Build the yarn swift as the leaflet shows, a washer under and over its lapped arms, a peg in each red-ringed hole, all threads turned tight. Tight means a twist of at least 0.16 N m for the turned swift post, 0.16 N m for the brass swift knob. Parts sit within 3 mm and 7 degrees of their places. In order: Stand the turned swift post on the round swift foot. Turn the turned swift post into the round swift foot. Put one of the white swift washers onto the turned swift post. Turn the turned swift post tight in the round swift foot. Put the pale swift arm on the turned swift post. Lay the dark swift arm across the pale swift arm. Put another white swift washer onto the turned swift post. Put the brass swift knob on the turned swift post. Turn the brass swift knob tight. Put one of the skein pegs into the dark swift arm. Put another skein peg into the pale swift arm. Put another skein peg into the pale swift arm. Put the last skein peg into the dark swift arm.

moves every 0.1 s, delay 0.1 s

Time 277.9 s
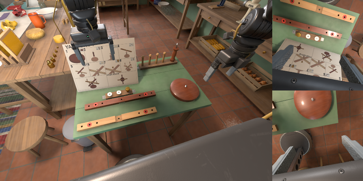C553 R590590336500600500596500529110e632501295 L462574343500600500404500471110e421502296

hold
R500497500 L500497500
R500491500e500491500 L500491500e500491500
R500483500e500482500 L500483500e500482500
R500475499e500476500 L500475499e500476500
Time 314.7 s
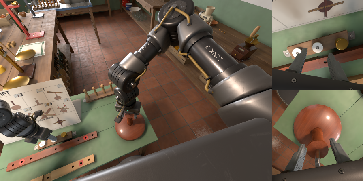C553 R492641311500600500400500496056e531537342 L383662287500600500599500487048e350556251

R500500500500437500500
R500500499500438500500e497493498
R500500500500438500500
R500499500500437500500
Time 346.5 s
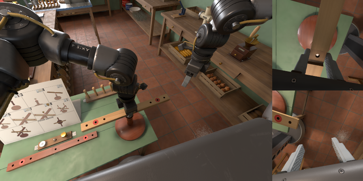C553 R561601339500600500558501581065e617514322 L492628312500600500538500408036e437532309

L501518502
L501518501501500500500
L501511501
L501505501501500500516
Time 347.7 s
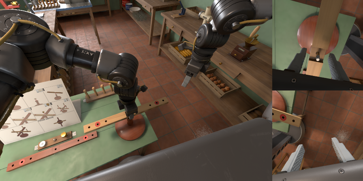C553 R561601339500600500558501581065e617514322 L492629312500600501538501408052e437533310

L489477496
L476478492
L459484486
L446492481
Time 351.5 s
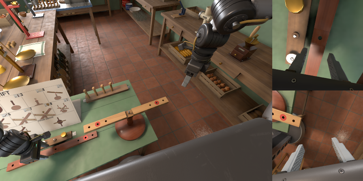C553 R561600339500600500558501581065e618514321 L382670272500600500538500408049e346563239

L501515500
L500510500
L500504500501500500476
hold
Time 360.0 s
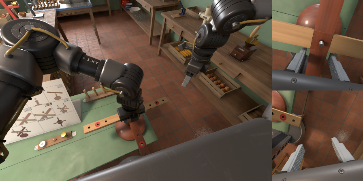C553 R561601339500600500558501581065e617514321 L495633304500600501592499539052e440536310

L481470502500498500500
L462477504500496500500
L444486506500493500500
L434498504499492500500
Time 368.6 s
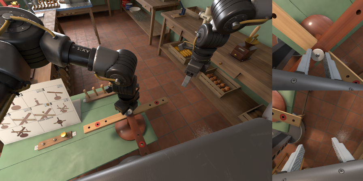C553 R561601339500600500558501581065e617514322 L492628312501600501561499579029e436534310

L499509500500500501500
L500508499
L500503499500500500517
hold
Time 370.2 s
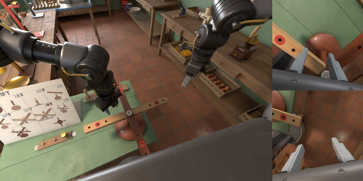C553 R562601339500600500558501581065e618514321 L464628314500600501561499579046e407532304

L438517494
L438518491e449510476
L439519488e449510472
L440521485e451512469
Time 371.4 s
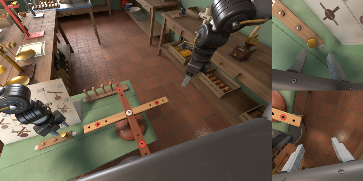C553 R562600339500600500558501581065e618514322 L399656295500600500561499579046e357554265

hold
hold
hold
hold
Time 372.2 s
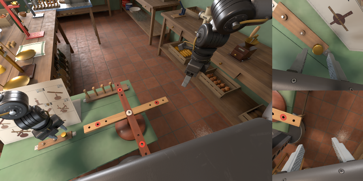C553 R561600339500600500558501581065e617514322 L397659294500600500561500579046e356555264

hold
L500500500
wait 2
L500507499
L500514499
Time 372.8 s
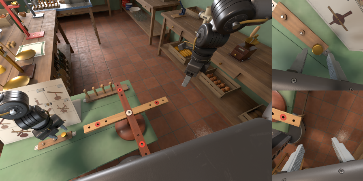C553 R561600339500600500558501581065e617514322 L397659294500600501561499579046e356555265

L500516499499500500500
L500514500
L500513501
L500512500
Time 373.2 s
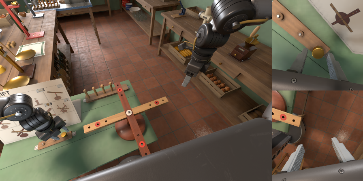C553 R561600339500600500558501581065e617514321 L397665294500600500561500579046e357560266

L500507499
L500503499500500500472
hold
L500500500
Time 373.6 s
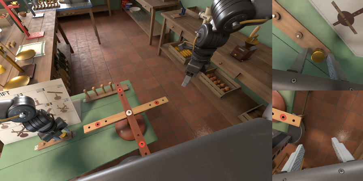C553 R561600339500600500558501581065e617514322 L397668294500600500561500579046e357561266

hold
hold
hold
L500497500
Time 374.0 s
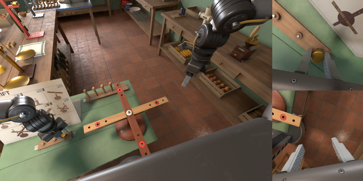C553 R561600339500600500558501581065e617514322 L397668294500600499561500579028e357561266

L500487500
L502476501501499500500
L511471507500494500500
L523471514500487500500
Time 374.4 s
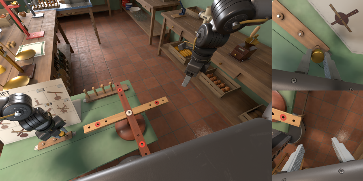C553 R562600339500600500558500581065e618514322 L399661295500600500558500581028e357556266

L537471522500480501500e523482535
L547470527500475501500e532482543
Re501500500 L554470528499472500500e539483545
L555471525499471500500e540484541
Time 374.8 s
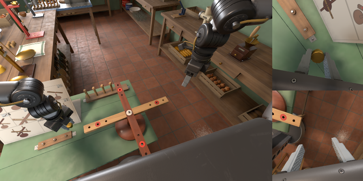C553 R561601339500600500558500581065e617514321 L416649304500600500529500596028e368550281

L556473522500471500500e542485538
L557473519500470500500e544484535
L559474517500470500500e549484533
L560474514500470500500e552475529
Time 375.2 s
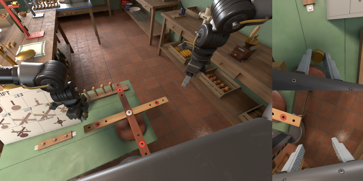C553 R562601339500600500558500581065e618514322 L439638313500600500488500599028e387543296

L560475511500470500500e554475525
L561475508500469500500e555477521
L561476504500469499500e556476516
L562477501500469499500e557478512
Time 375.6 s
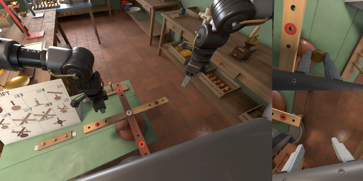C553 R561601339500600500558500581065e617514322 L463628317500600500448500586028e409534305

L562478499500470500500e556484509
L560481496500471500500
L552486495501475500500
L541492494501481500500
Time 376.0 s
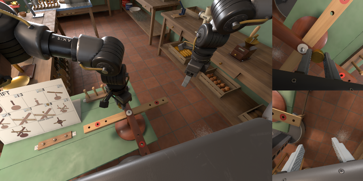C553 R561601339500600500558501581065e617514321 L487620316500600500419500559028e431529308

L523497496500489499500
L509499498500495499500
hold
hold
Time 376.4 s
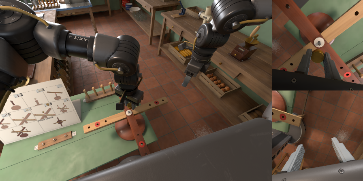C553 R561600339500600500558501581065e617514321 L494619315500600500413500550028e437530309

hold
hold
L497503493
L494507488
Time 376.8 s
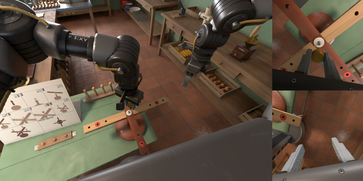C553 R561601339500600500558501581065e617514321 L493620314500600500413500550028e436530309

L494509490
L497507496
L499507499
L501508500
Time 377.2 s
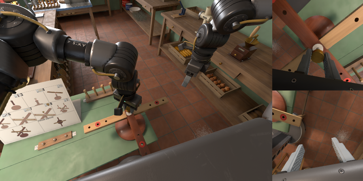C553 R562600339500600500558501581065e618514322 L492623311500600500413500550028e435532309

L501509500
L500508500
L500505499
hold
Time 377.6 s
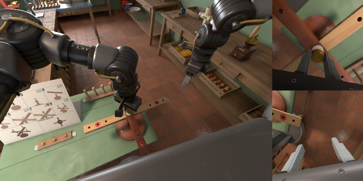C553 R561600339500600500558501581065e618514321 L492626312500600500413500550028e435535310

hold
hold
L501501499500524500500e503494499
L501501499500548500500
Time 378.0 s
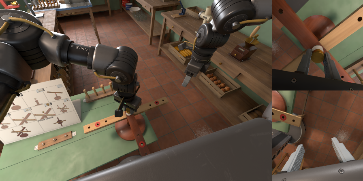C553 R561601339500600500558501581065e617514321 L492626312500600500419500559028e436534309

L501501499500562500500
L501501499500563500500e504489498
L501501499500563500500
L501501499500564500500
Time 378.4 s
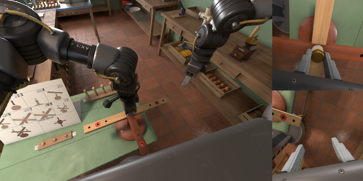C553 R561601339500600500558500581065e618514322 L492626312500600500491500600028e437530309

L501501499500564500500e507486496
L501501499500563500500
L501501499500564500500
L501501499500564500500
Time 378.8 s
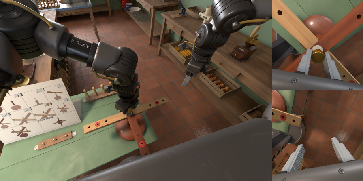C553 R561600339500600500558501581065e617514322 L492626312500600500571500570028e440524307

L501501499500564500500e508488496
L501501499500563500500
L501501499500564500500
L501501499500564500500
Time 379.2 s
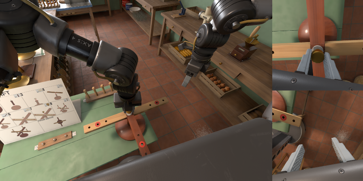C553 R561600339500600500558500581065e617514322 L492626312500600500600500490028e442520306

L501501499500564500500e503497499
L501501499500564500500
L501501499500563500500e500502501
L501501499500564500500
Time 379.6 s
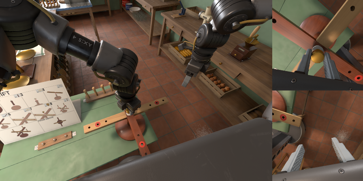C553 R562601339500600500558501581065e618514322 L492626312500600500556500417028e443518305

L501501499500564500500e500500500
L501501499500564500500e499503501
L501501499500563500500
L501501499500563500500e500502501
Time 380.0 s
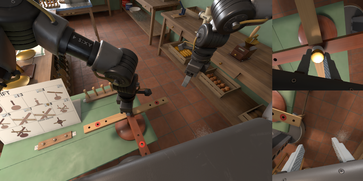C553 R562601339500600500558501581065e618514321 L492626312500600500471500404028e443518305

L501501499500563500500
L501501499499564500500
L501501499500564500500
L501501499500559500500
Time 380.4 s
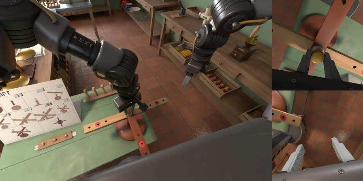C553 R562601339500600500558500581065e618514322 L492627312500600500408500460028e445516304

L501501499500539500500
L501502499500517500510
hold
hold
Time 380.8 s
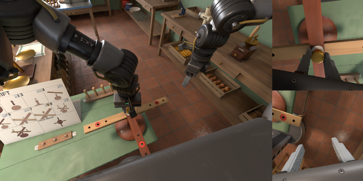C553 R561601339500600500558501581065e617514322 L492627311500600500400500494038e447515304

hold
L499499500500496500500
L499499500500476500500
L499499499500453500500
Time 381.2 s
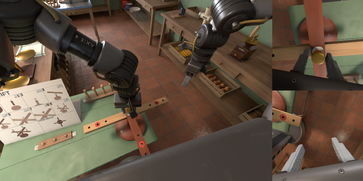C553 R561601339500600500558501581065e617514322 L492627312500600500402500482038e446516304

L500500500500440500500
L500500500500437500500
L500500500500437500500e492511504
L500500500500437500500
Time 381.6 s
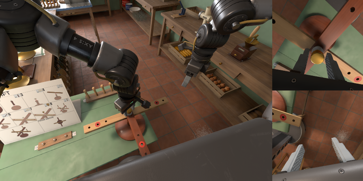C553 R561601339500600500558501581065e617514321 L492627311500600500450500414038e442520306

L500500499500437500500
L500499499500436500500
L500500500500437500500e495509503
L500500501501437500500
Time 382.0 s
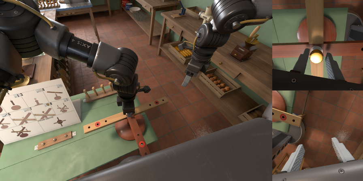C553 R561600339500600500558501581065e617514321 L492626311500600499535499406038e439525308

L500500500501437500500
L500500499500437500500
L500500499500437500500
L500499500500437500500
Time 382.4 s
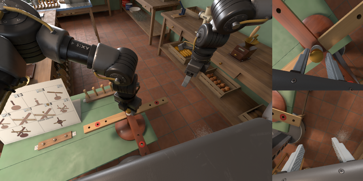C553 R561601339500600500558501581065e617514322 L492626311500600500595500468038e437530309

L499500500500437500500
L499500500500437500500e498506501
L500500500500437500500e503496499
L501499500500437500500
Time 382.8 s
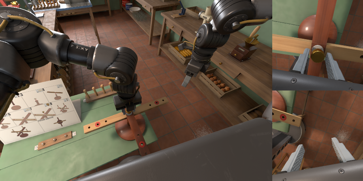C553 R561600339500600500558501581065e618514321 L492626311500600500585500553038e436533309

L500499500500436500500e501500500
L499500499500441500500e500499500
L499500500500462500500
L500500500499484500500
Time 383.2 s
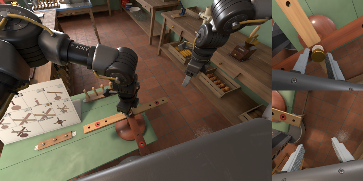C553 R561601339500600500558501581065e617514322 L492626311500600501525499597038e436533309

hold
L500500500500500500500
L500500499
hold
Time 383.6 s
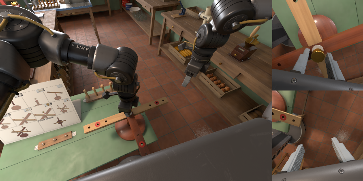C553 R561601339500600500558501581065e617514322 L492626311500600500522500598038e436533309

hold
L500500500500500500480
hold
hold
hold
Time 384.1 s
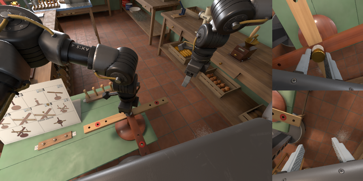C553 R561601339500600500558501581065e617514321 L492626312500600500522500598029e436533309

hold
hold
L499500499500513500500e501495499
L499501499500537500500
L499501499500556500500
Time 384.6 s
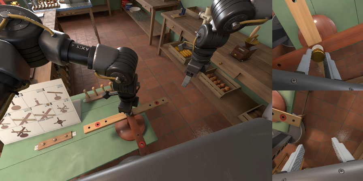C553 R561601339500600500558501581065e617514321 L492626311500600500534500594028e437531309

L499501499500562500500e505488497
L499501499500563500500
L499501500500564500500
L500501500500564500500
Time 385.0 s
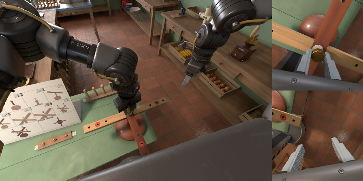C553 R561600339500600500558501581065e617514322 L492626311500600500593500536028e438526308

L500501500500564500500e508486496
L500501500500563500500
L500501500500564500500
L501501500500563500500
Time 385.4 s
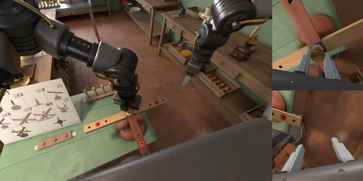C553 R561600339500600500558500581065e618514322 L492626312500600500587500450028e441521306

L501501500500563500500e508488496
L501501499500564500500e506492497
L501501499500564500500e502498499
L501501499499564500500
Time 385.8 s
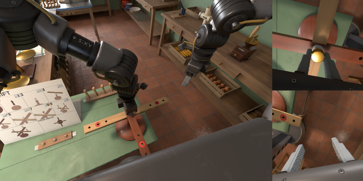C553 R561601339500600500558501581065e618514322 L491627312500600500516500401028e443518305

L501501498499563500500e499503501
L501501498500563500500
L501501498499563500500e498505502
L501501498499563500500
